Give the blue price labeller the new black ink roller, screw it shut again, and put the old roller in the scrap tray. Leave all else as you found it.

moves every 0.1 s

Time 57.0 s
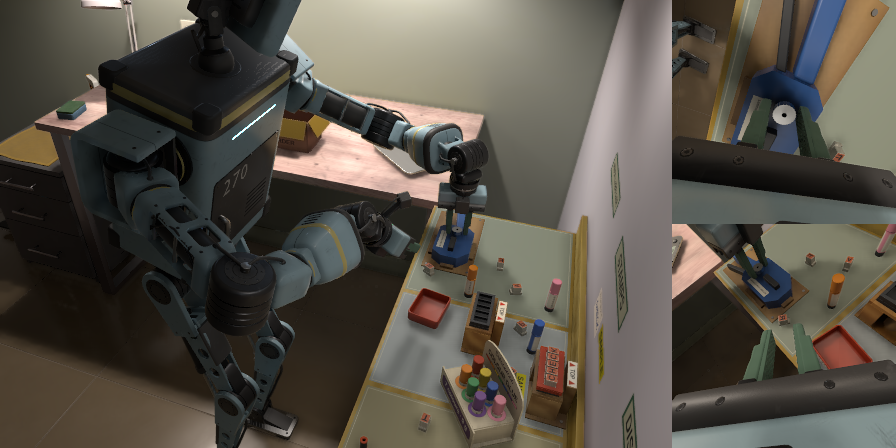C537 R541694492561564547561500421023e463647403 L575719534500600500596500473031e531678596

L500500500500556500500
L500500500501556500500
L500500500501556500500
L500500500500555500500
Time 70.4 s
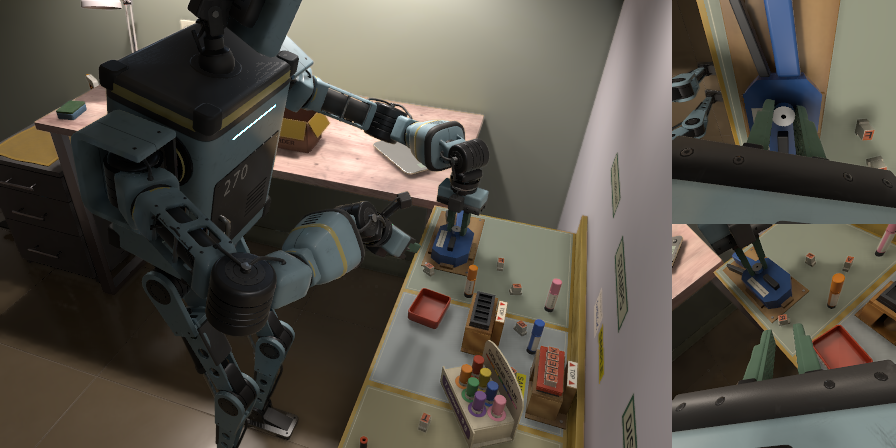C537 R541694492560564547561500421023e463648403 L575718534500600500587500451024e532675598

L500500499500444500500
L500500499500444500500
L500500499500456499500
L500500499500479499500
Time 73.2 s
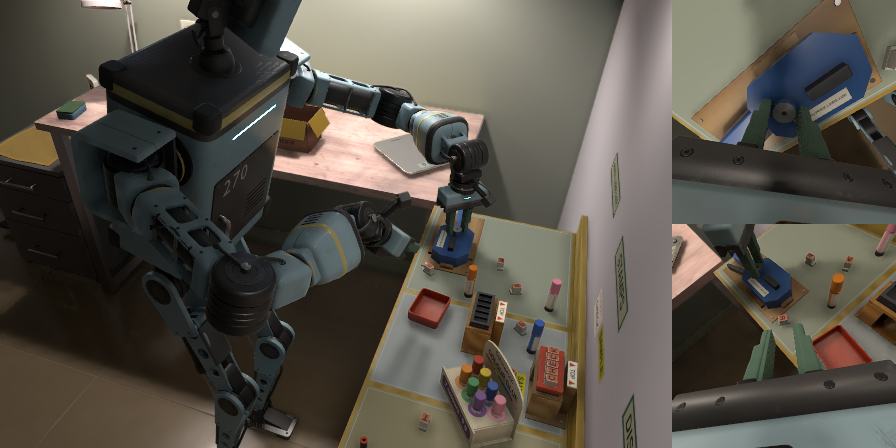C537 R541694492561564547561500421023e463648403 L575718534500600500402500478031e536664601

L500500500500556500500
L500500499500556500500
L500500500500556500500
L500500500500556499500
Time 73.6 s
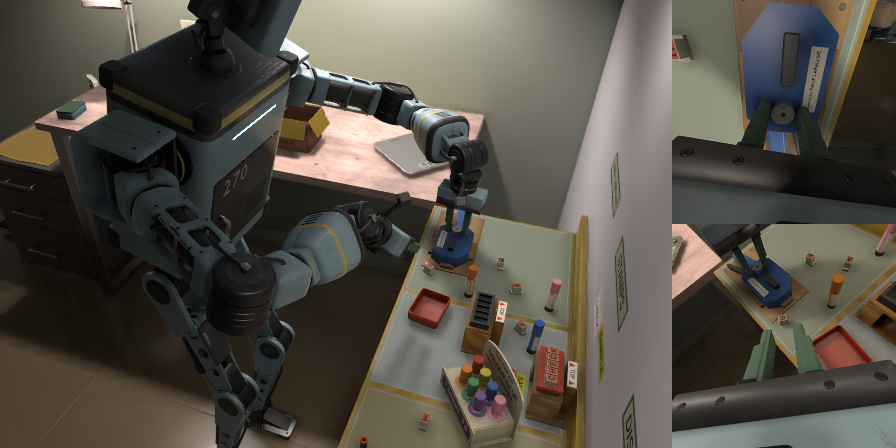C537 R541694492561564547561500421023e463648403 L575718534500600500418500558031e537661602

L500500500500556500500
L499500500500556500500
L500500500500555500500
L500500500500556500500
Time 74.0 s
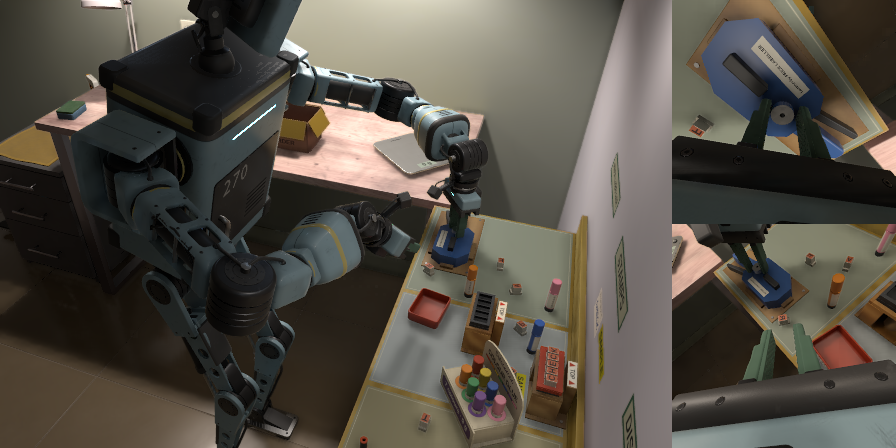C537 R541694492561564547561500421023e463648403 L575718534500600500487500599031e537659602

L500500500500552500500
L500500500500533500500
L500500500500512500500
hold
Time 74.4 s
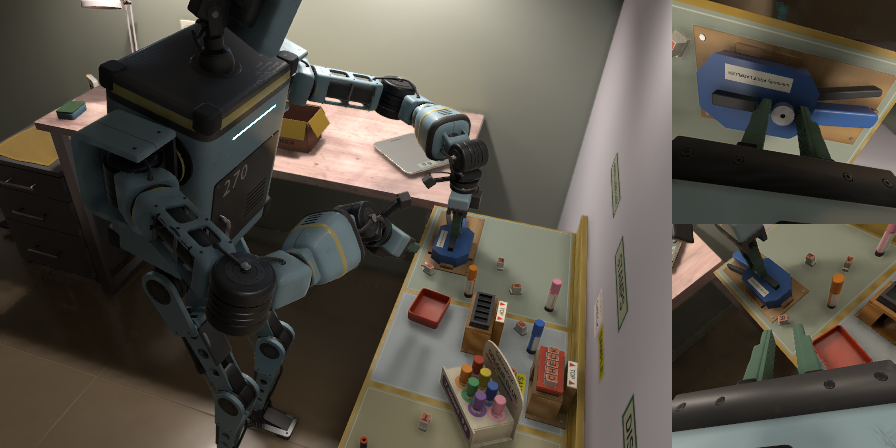C537 R541694492561564547561500421023e463648403 L575718534500600500536500593031e538658602

hold
L500500500500500499483
hold
hold
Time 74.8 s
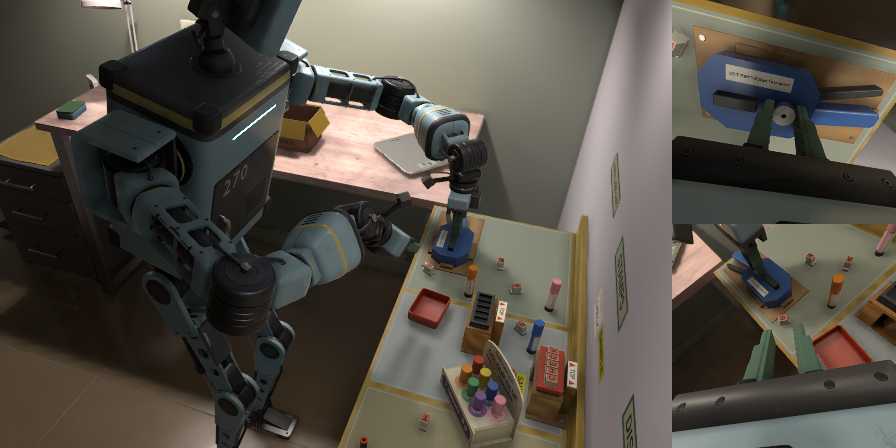C537 R541694492561564547561500421023e463648403 L575718534501600500537500593024e538658603

hold
L500500500500496501500
L500500500500479501500
L500500500500459500500
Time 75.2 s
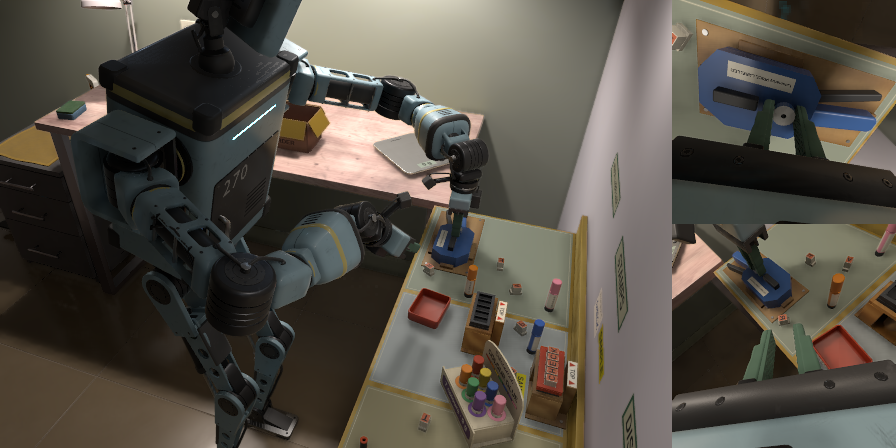C537 R541694492561564547561500421023e463648403 L575718534500600500525500597023e538658602

L500500500500449500500
L500500500500448501500
L500500500500448501500
L500500501500447500500
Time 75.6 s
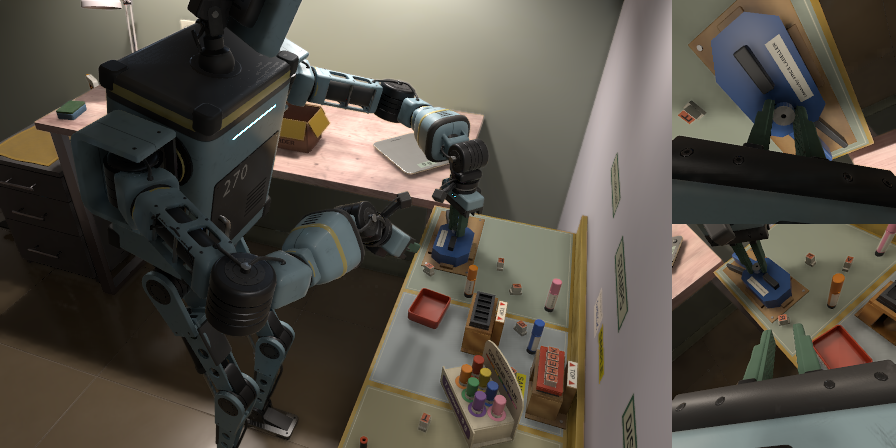C537 R541694492561564547561500421023e463648403 L575718533500600500451500587023e537660602

L500500501499447500500
L500500501499448500500
L500500501500448501500
L500500501500447501500
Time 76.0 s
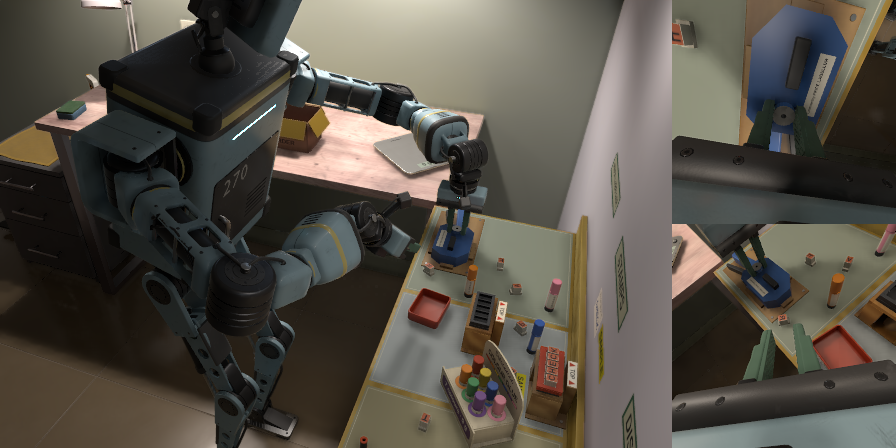C537 R541694492561564547561500421023e463648403 L575718533500600500407500537023e537662601

L500500501500447500500
L499500501499448500500
L499500501499448500500
L499501501500448501500
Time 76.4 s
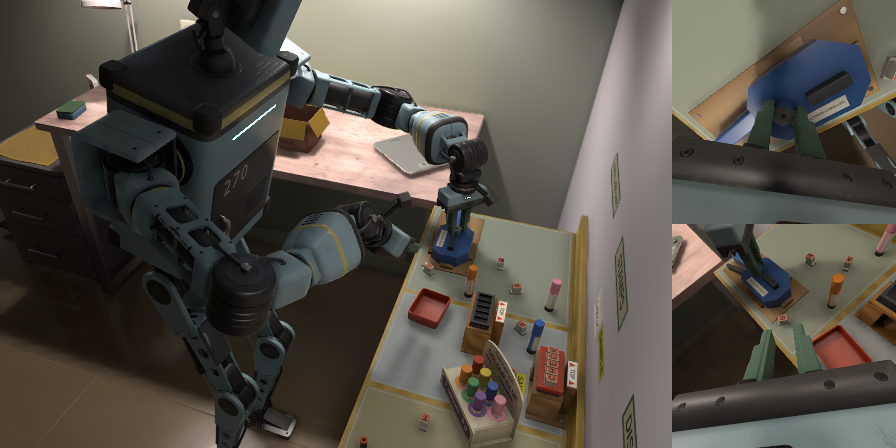C537 R541694492561564547561500421023e463648403 L575718533501600500412501452023e536665601

R500500500 L499501501500448501500
L499501501500447501500
L498500501499447501500
L498500500499448500500
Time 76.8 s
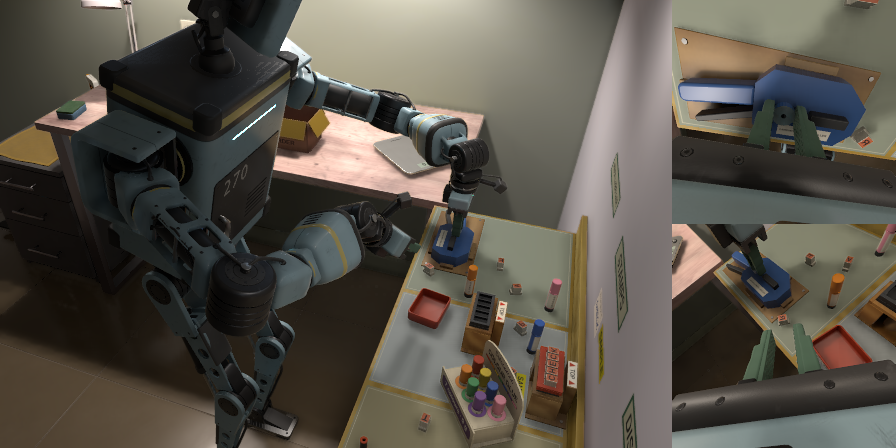C537 R541694492560564547561500421023e463648403 L575718534500600500471500404023e535668600

L498501500500448500500
L498501499500447501500
L499501499499448501500
L499501499499448500500
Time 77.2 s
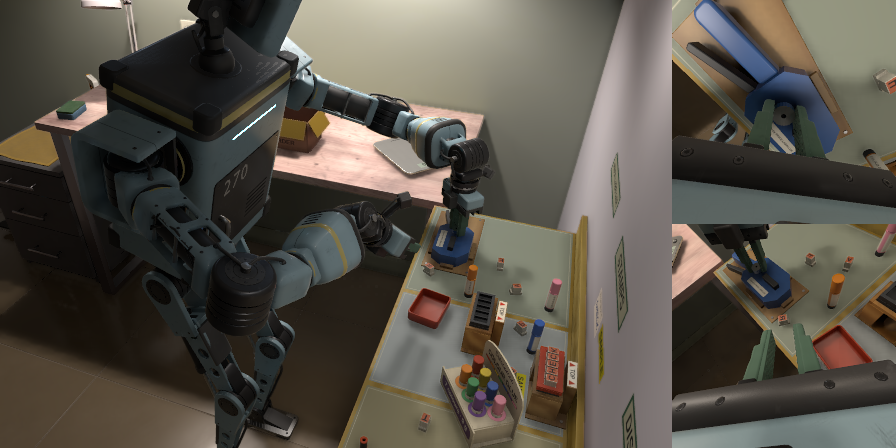C537 R541694492561564547561500421023e463648403 L575718534500600500546500411023e533671599

L499500499499447500500
L499500499500451501500
L499498499500470501500
L500497500500489500500
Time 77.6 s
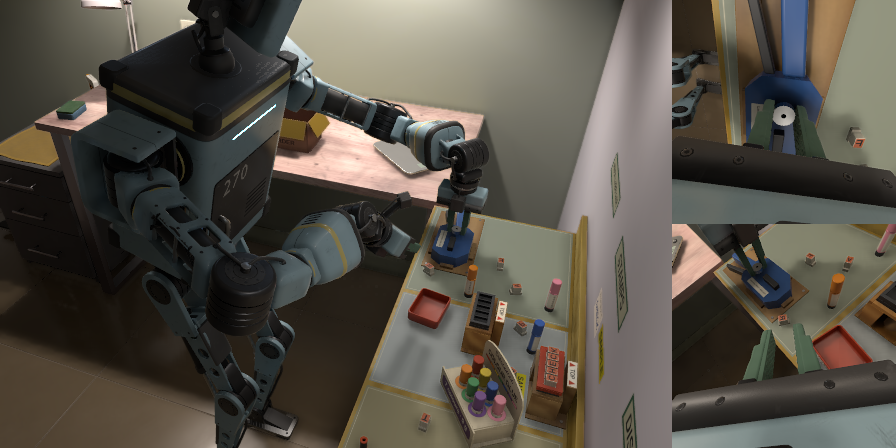C537 R541694492561564547561500421023e463648403 L575718534500600500589500455023e532674598

L500497500
hold
hold
L500500500
L500499500
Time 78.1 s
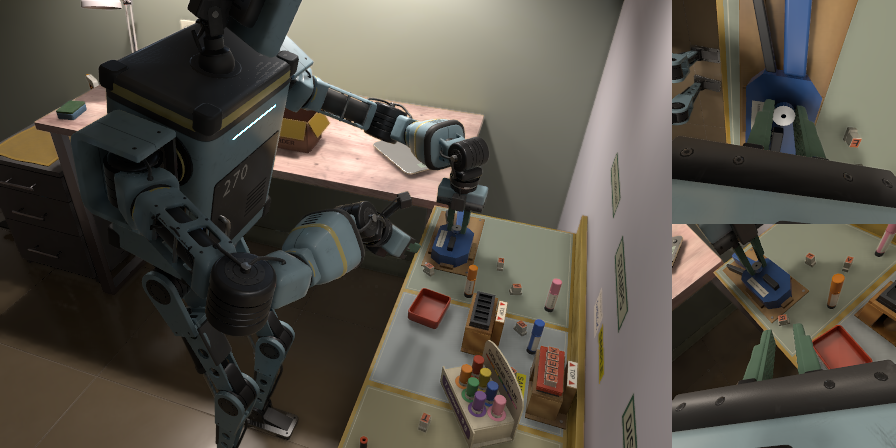C537 R541694492561564547561500421023e463648403 L575717534500600500591500458023e532674598

L500493500500503500500
L502487500500506500500
L511487502500512500500
L521492505500516500500
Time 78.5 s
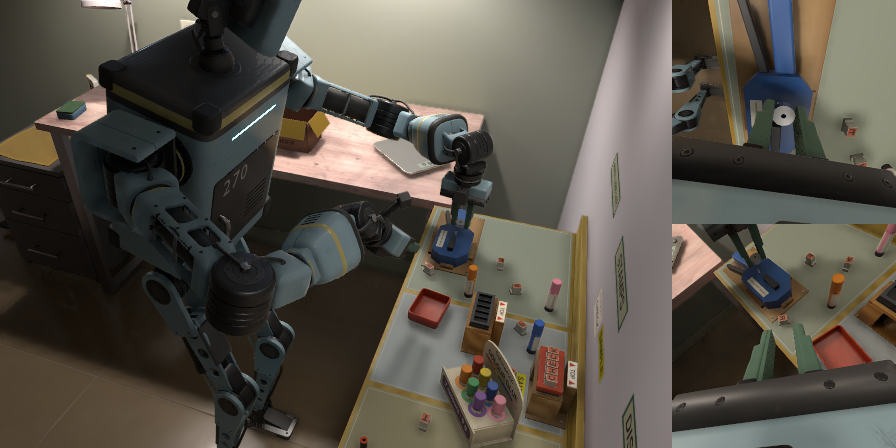C537 R541694492561564547561500421023e463648403 L578713534500600500585500447023e534672598

L529497506500518500500
L533499506500519500500
L533500507500520499500
L532501507500520499500
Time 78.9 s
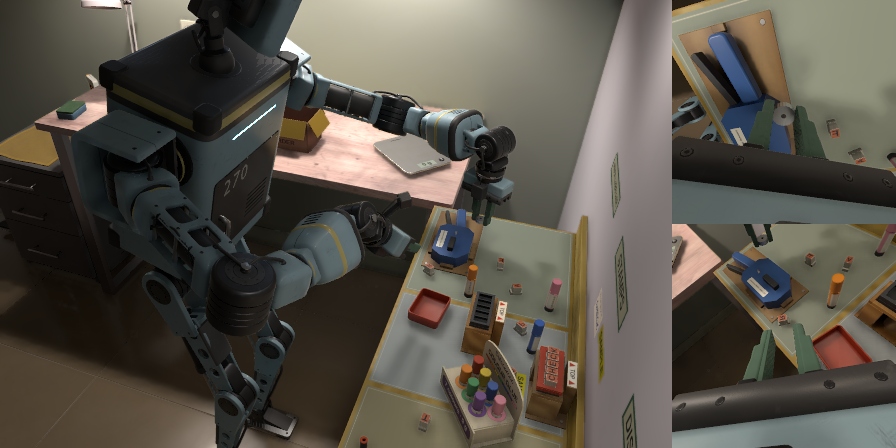C537 R541694492561564547561500421023e463648403 L591713537499600500566500425023e537666593

L529505506500519499500
L523510505500519499500
L515518503501519499500
L508524502501519499500
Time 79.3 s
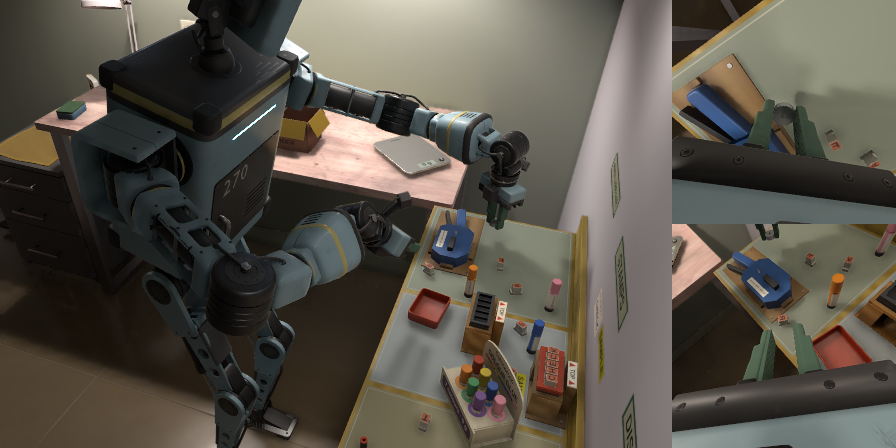C537 R541694492561564547561500421023e463648403 L600718539500600500542500409023e539663587

L503525501500517500500
L501522500500513500500
L500517499500508500500
L499511500500504500500
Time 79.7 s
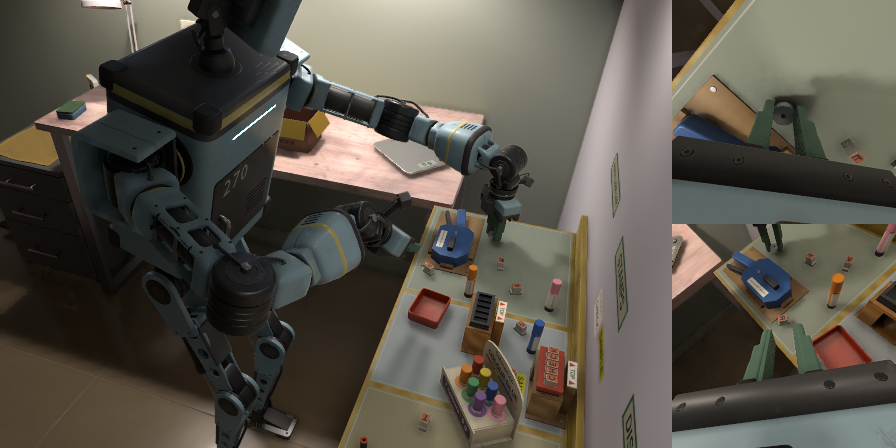C537 R541694492561564547561500421023e463648403 L600727539500600500527500404023e538666585

L500505501
hold
L500500500
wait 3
L500500500500500500513
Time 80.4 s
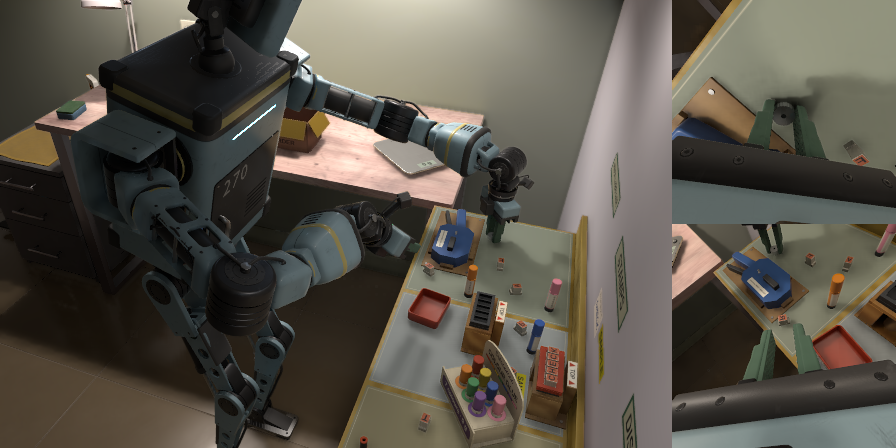C537 R541694492561564547561500421023e463648403 L600728539500600500526500403023e538666585

hold
hold
hold
L500495500
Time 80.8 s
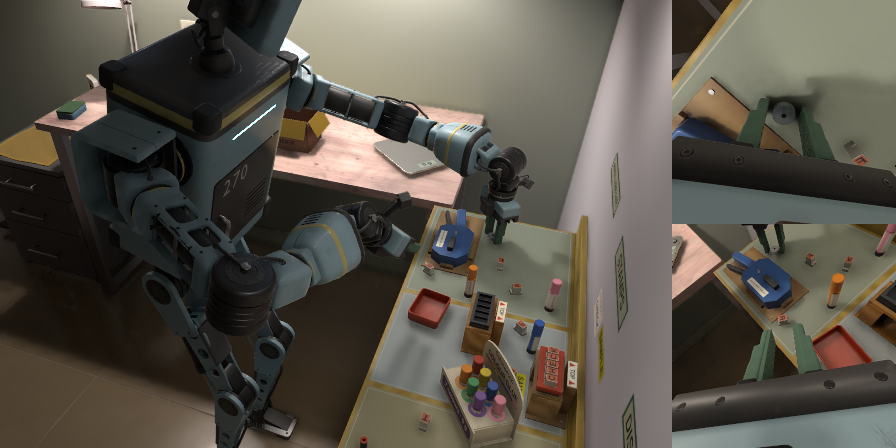C537 R541694492561564547561500421023e463648403 L600728539500600500526500403036e538666585

L500487500500500499500
L501478500500503496500
L502471499500507492500
L500470498499509489500
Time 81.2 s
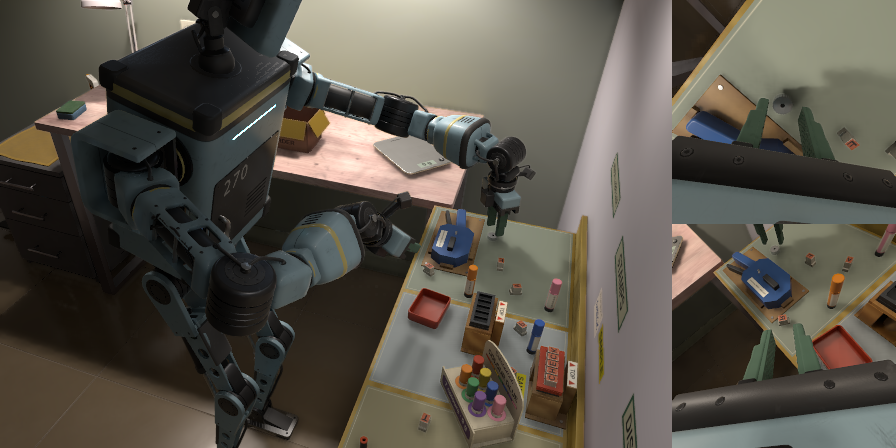C537 R541694492561564547561500421023e463648403 L601719539506600500521499402036e538664589

L497472497499510487500
L491479493499511487524
L483485489500512487500
L476492486500511487500e492509520
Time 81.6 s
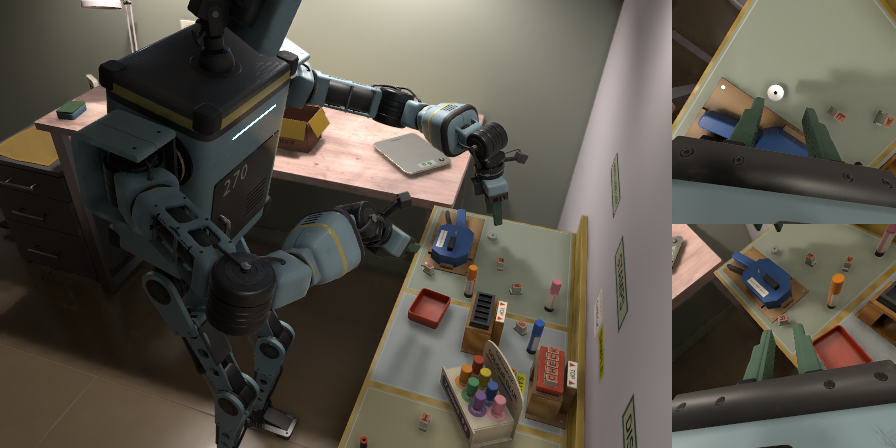C537 R541694492561564547561500421023e463648403 L597709536525597496505495400053e537664600

L473495483499511487500
L471497482499512487500
L471496483499512486500
L471497483499511487500
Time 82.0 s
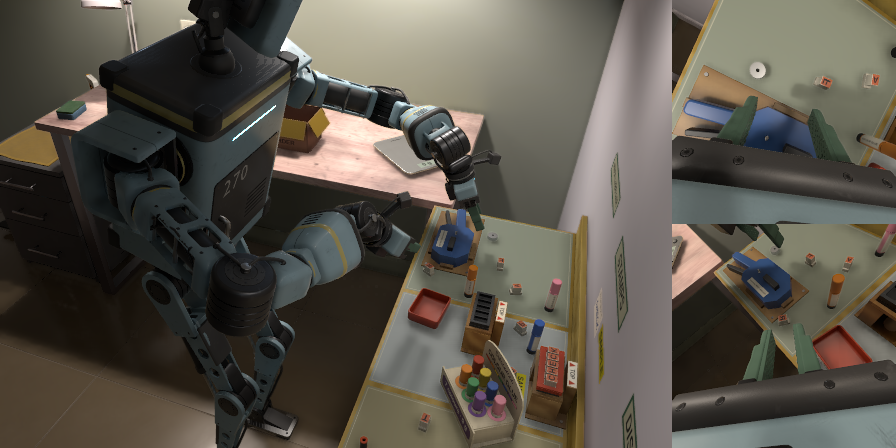C537 R541694492561564547561500421023e463648403 L585707529544589489487495401060e533667607

L471497482499511487500
L473499483500511487500
L477502486500510488500
L484506490499509490500
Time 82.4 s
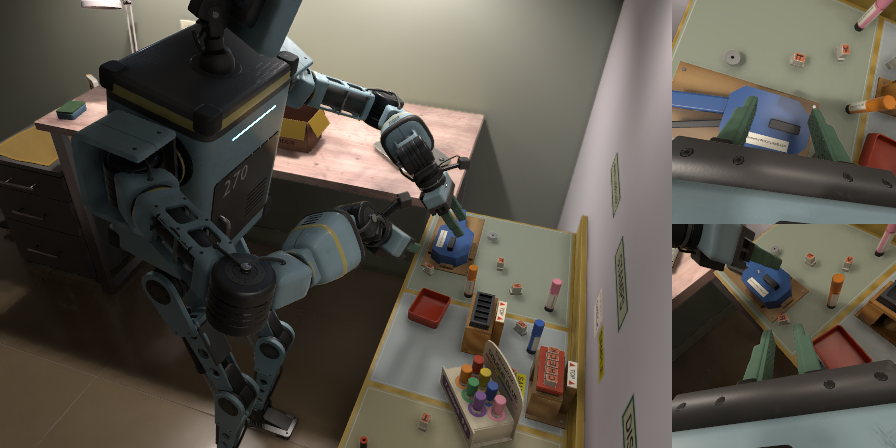C537 R541694492561564547561500421023e463648403 L574707522558579481471498404060e531671609

L493509495499507492500
L498509498500504495500
L500505499
hold
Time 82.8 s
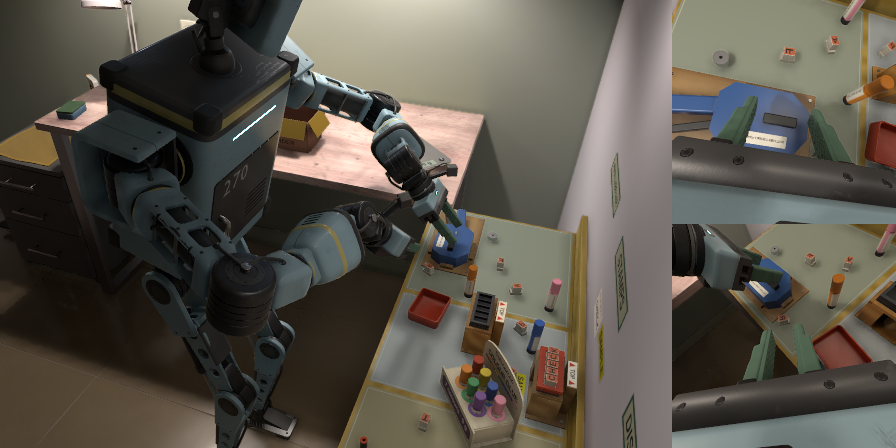C537 R541694492561564547561500421023e463648403 L572710521563574476464500407060e529673611

hold
hold
L500508500
L501516500500499500500
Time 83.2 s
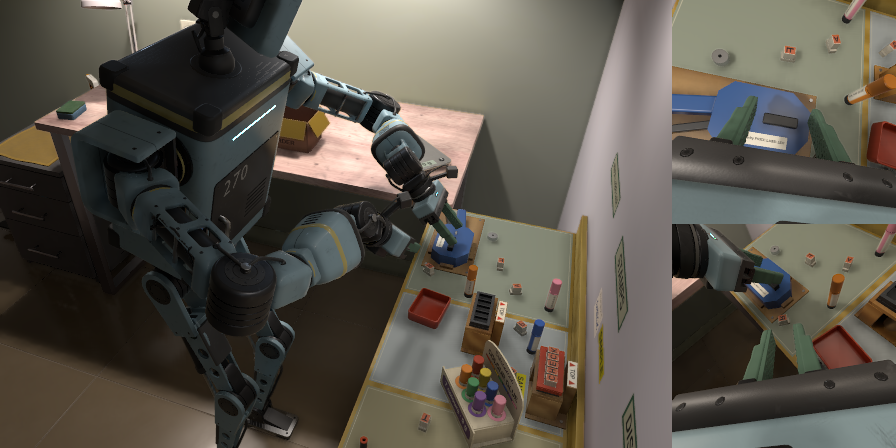C537 R541694492561564547561500421023e463648403 L572712521562575477465500406060e529673611

L501518500
L501514500
L500509500
hold
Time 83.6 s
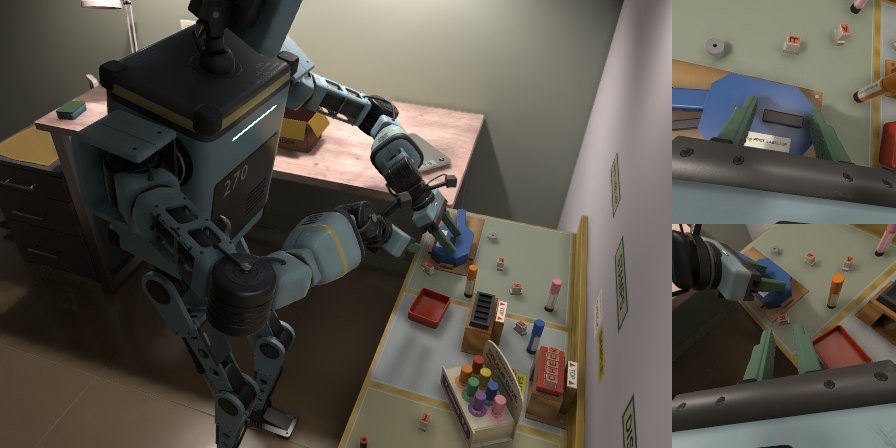C537 R541694492561564547561500421023e463648403 L572717521563574477465500406060e527676611

hold
hold
L500500500500500500475
hold
hold
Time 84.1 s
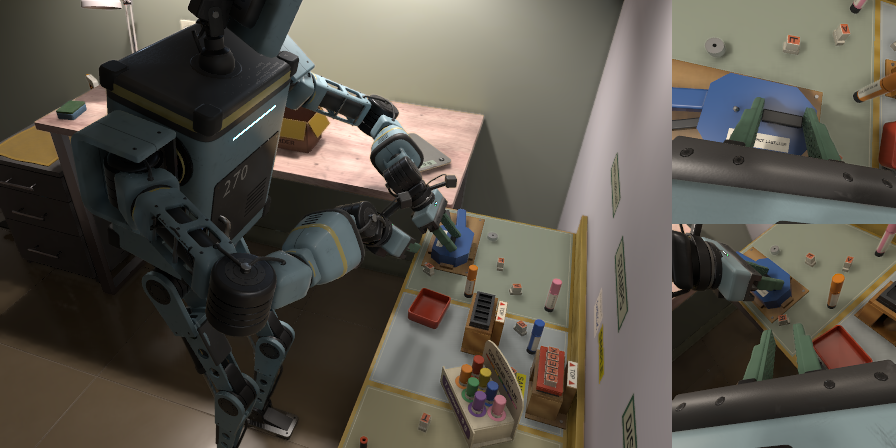C537 R541694492561564547561500421023e463648403 L572717521563574477465500406045e527676611

hold
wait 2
L500497500
L500491500
L500485500e504491501
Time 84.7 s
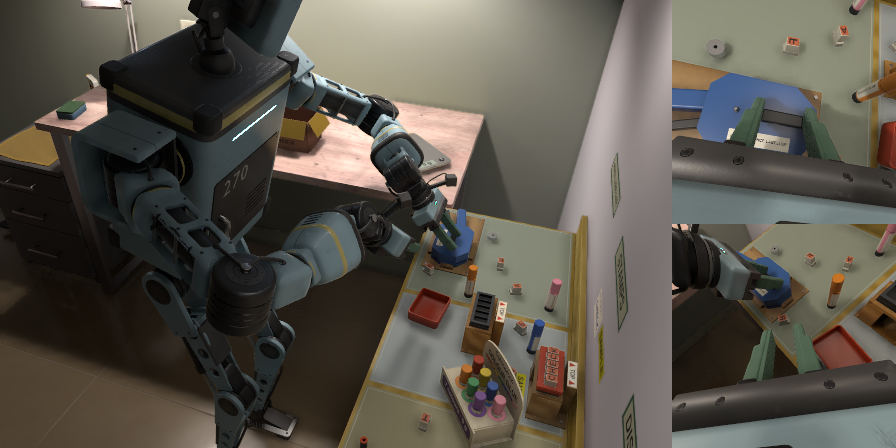C537 R541694492561564547561500421023e463648403 L572716521563574477465500406045e528675611

L499481499
L500475499
L500469499
R504502504 L501462502
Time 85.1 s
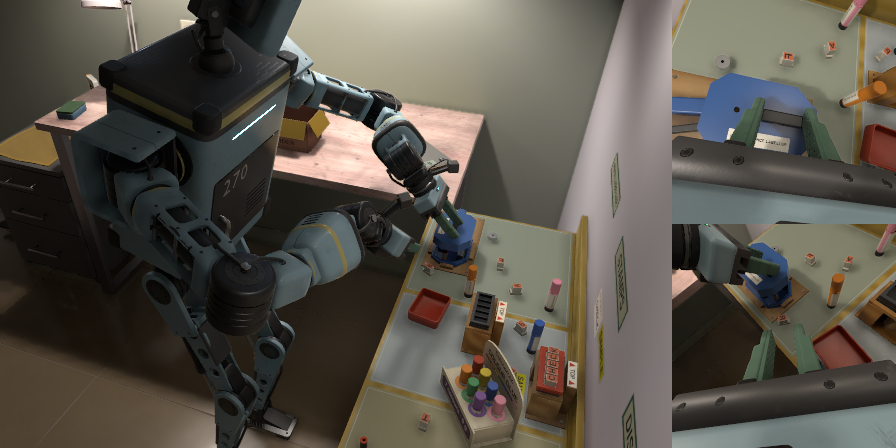C537 R541694492561564547561500421023e463648403 L572705520563574477465500406045e530671610

R510506510500499500500 L503457507
R518512518500497500500 L507464518
R527517525500496500500 L513481533
R532521531500496500500 L516494543e485481541
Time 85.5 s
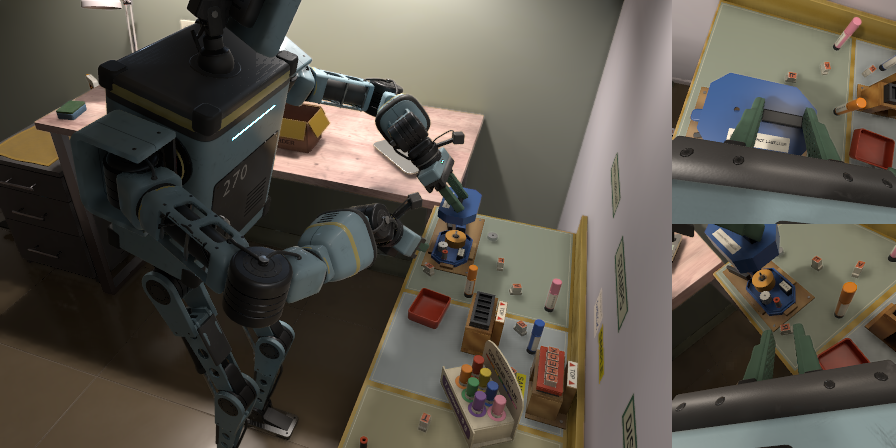C537 R549699499559564549564501423023e470649411 L575691528563574477465500406045e530664617

R534522534500496499500 L518499548e481480543
R534521533500496499500 L517499546
R533522531500496500500e525508544 L516501543
R530517527500496500500e520507541 L514499537
